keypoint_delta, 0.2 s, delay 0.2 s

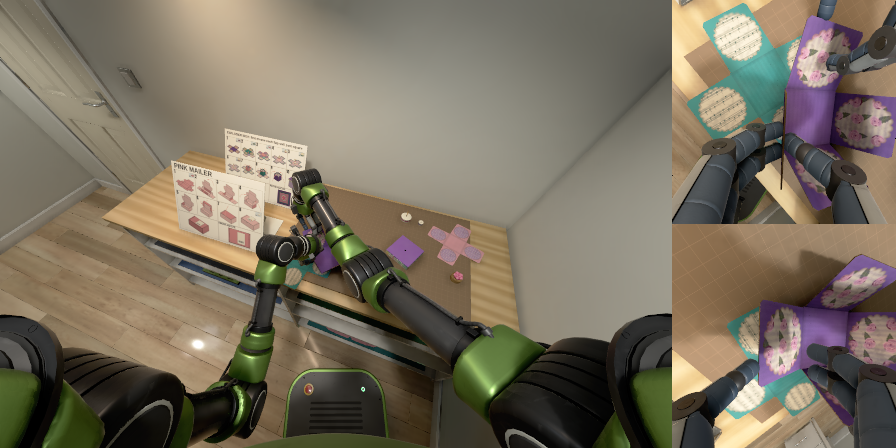R -99 700 521, 18 95 -26, 68 -31 -66, 46, tips 0 -33 146, 12 30 147, -12 31 147. L -85 687 395, 2 96 28, 86 -16 48, 0, tips 0 6 146, 12 -8 147, -12 -6 146. Base. Head 0 52. Camera 807, 0 79 62, 100 0 0

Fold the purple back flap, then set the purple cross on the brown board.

R539516490500498504494505509t500502500i500501500m500500500 L475530538529506455530507454t500488494i500509496m500510496 B500500500
